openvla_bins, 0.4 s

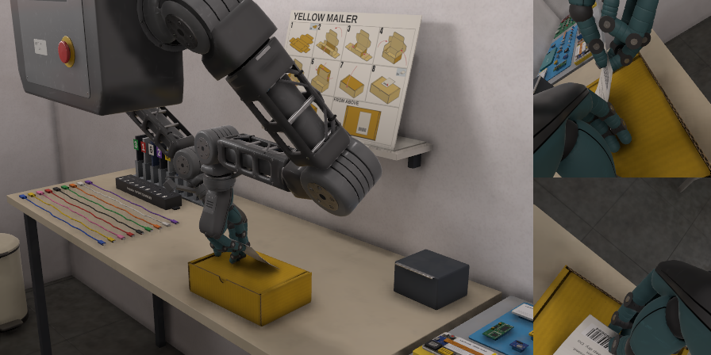R -57 139 1405, 44 62 65, -55 76 -35, 0, tips 16 40 124, 24 50 125, 8 50 125, -10 43 56. L -90 172 1507, 2 96 29, -77 -17 62, 37, tips 15 -20 124, 24 -73 125, 6 -72 125, -10 -40 66. Base. Camera 1440, -1 -96 -29

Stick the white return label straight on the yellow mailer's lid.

131 112 127 143 132 113 1 128 128 128 128 128 128 127 127 128 128 129 128 128 128 128 128 128 128 114 128 127 129 128 128 128 128 127 128 128 128 128 128 128 128
